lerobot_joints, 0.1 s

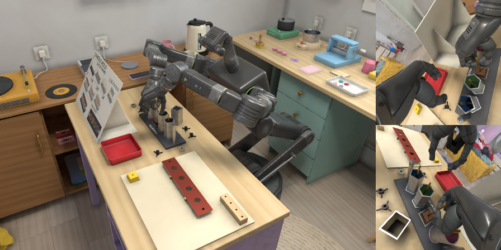R joints 132 38 -86 111 -89 67 -135, 526 -44 96, -8 11 -99, 82 58 0, 0, tips 18 36 106, 20 52 108, 6 44 70, -10 40 63, -21 39 56. L joints 140 37 -89 94 102 -70 22, 583 67 167, 0 0 -100, -77 64 0, 46, tips 15 -16 124, 24 -77 125, 6 -77 125, -10 -40 66, -22 -39 60. Torso joints 71. Base. Camera 1010 1127 878, -40 -72 -57, -88 48 0
{"right_j1.pos": 131.6, "right_j2.pos": 37.7, "right_j3.pos": -86.0, "right_j4.pos": 110.6, "right_j5.pos": -88.5, "right_j6.pos": 67.3, "right_j7.pos": -135.2, "right_grip.pos": 0, "right_thumb_x.pos": 17.5, "right_thumb_y.pos": 36.2, "right_thumb_z.pos": 106.0, "right_index_x.pos": 19.5, "right_index_y.pos": 52.4, "right_index_z.pos": 107.7, "right_middle_x.pos": 6.4, "right_middle_y.pos": 43.6, "right_middle_z.pos": 70.2, "right_ring_x.pos": -9.7, "right_ring_y.pos": 40.1, "right_ring_z.pos": 62.5, "right_little_x.pos": -20.8, "right_little_y.pos": 39.5, "right_little_z.pos": 55.9, "left_j1.pos": 140.3, "left_j2.pos": 36.8, "left_j3.pos": -89.4, "left_j4.pos": 94.3, "left_j5.pos": 101.5, "left_j6.pos": -70.5, "left_j7.pos": 22.1, "left_grip.pos": 48, "left_thumb_x.pos": 15.3, "left_thumb_y.pos": -16.2, "left_thumb_z.pos": 124.0, "left_index_x.pos": 23.8, "left_index_y.pos": -76.9, "left_index_z.pos": 125.2, "left_middle_x.pos": 6.3, "left_middle_y.pos": -77.1, "left_middle_z.pos": 125.0, "left_ring_x.pos": -10.2, "left_ring_y.pos": -39.9, "left_ring_z.pos": 65.9, "left_little_x.pos": -21.7, "left_little_y.pos": -39.0, "left_little_z.pos": 59.5, "t1.pos": 70.8, "forward.pos": 0.0, "left.pos": 0.0, "turn_left.pos": 0.0}

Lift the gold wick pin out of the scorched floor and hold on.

{"right_j1.pos": 131.9, "right_j2.pos": 37.5, "right_j3.pos": -85.8, "right_j4.pos": 110.2, "right_j5.pos": -88.1, "right_j6.pos": 67.6, "right_j7.pos": -135.4, "right_grip.pos": 0, "right_thumb_x.pos": 17.9, "right_thumb_y.pos": 39.4, "right_thumb_z.pos": 104.7, "right_index_x.pos": 20.0, "right_index_y.pos": 49.1, "right_index_z.pos": 105.9, "right_middle_x.pos": 6.4, "right_middle_y.pos": 43.5, "right_middle_z.pos": 67.1, "right_ring_x.pos": -9.8, "right_ring_y.pos": 40.1, "right_ring_z.pos": 61.1, "right_little_x.pos": -20.6, "right_little_y.pos": 40.3, "right_little_z.pos": 54.2, "left_j1.pos": 140.3, "left_j2.pos": 36.8, "left_j3.pos": -89.4, "left_j4.pos": 94.3, "left_j5.pos": 101.5, "left_j6.pos": -70.5, "left_j7.pos": 22.1, "left_grip.pos": 48, "left_thumb_x.pos": 15.4, "left_thumb_y.pos": -15.9, "left_thumb_z.pos": 124.0, "left_index_x.pos": 23.8, "left_index_y.pos": -77.1, "left_index_z.pos": 125.3, "left_middle_x.pos": 6.3, "left_middle_y.pos": -77.3, "left_middle_z.pos": 125.1, "left_ring_x.pos": -10.3, "left_ring_y.pos": -40.0, "left_ring_z.pos": 65.4, "left_little_x.pos": -21.2, "left_little_y.pos": -39.5, "left_little_z.pos": 59.2, "t1.pos": 70.8, "forward.pos": -0.1, "left.pos": 0.0, "turn_left.pos": 0.0}
